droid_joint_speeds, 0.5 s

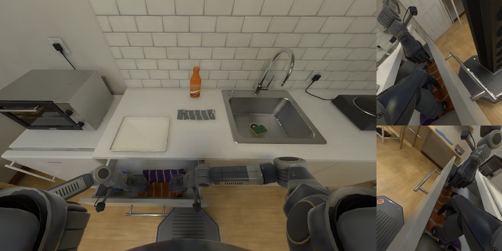R joints 36 45 -125 99 40 -36 -5, 246 53 820, 0 0 -100, 1 100 0, 19, tips 15 23 125, 15 71 126, 6 43 74, -10 40 66, -21 39 60. L joints 91 68 -138 99 103 -41 -95, 247 238 821, 1 0 -100, 1 100 0, 20, tips 15 -23 124, 15 -72 126, 6 -43 75, -10 -40 67, -21 -39 60. Torso joints 684. Base. Head 0 52. Camera 108 1 1539, 62 0 -78, 0 -100 0

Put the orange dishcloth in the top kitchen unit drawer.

[-0.02, -0.02, -0.01, -0.05, 0.01, 0.03, -0.01, 0.80, 0.000, 0.000, 0.000, 0.000, 0.000, 0.000, 0.000, 0.000, 0.000, 0.000, 0.000, 0.000, 0.000, 0.000, 0.000, -0.01, -0.04, -0.02, -0.05, -0.01, 0.00, -0.02, 0.79, 0.000, 0.000, 0.000, 0.000, 0.000, 0.000, 0.000, 0.000, 0.000, 0.000, 0.000, 0.000, 0.000, 0.000, -0.003, 0.000, 0.000, 0.000, 0.000, 0.00, 0.00]
